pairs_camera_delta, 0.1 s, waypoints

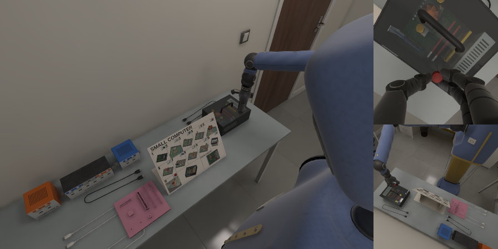R 361 -94 1347, 3 67 74, 33 -71 63, 15, tips 0 -19 177, 15 18 178, -15 18 178. Base. Camera 1065, -3 -67 -74

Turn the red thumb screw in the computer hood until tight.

position x=+0 y=+0 z=+0 rotation rx=+0.0 ry=-0.2 rz=-0.2 grip=-14 thumb thumb_x=+0 thumb_y=+6 thumb_z=-2 index index_x=+0 index_y=-4 index_z=-2 middle middle_x=+0 middle_y=-4 middle_z=-1 | base forward=+0 left=+0 turn_left=+0.0
